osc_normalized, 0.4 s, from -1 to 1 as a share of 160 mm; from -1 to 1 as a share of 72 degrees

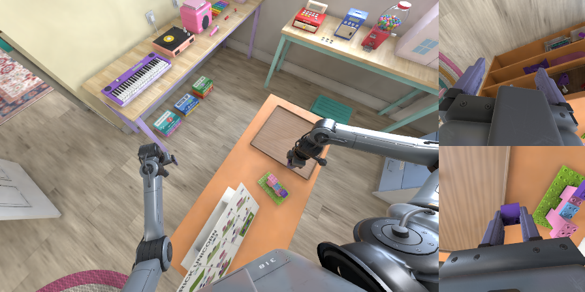R 277 -450 893, -5 -7 -100, -76 65 -1, 31. L 529 155 849, 0 0 -100, 0 -100 0, 94. Base. Camera 214 -23 1621, 37 -16 -92, -39 -92 0

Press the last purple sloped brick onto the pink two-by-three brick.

[-0.237, 0.483, 0.059, 0.001, 0.002, -0.339, 1.00, 0.000, 0.000, 0.000, 0.000, 0.000, 0.000, -1.00, 0.000, 0.000, 0.000]
